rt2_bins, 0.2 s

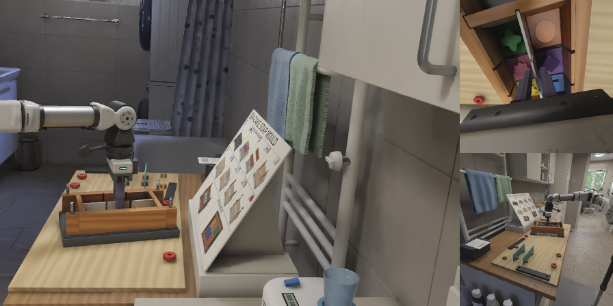R 669 -163 84, 0 0 -100, -24 97 0, 18. Camera 760 -1424 552, 14 96 -25, 99 -13 7

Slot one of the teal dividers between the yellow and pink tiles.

0 128 133 147 128 128 132 214
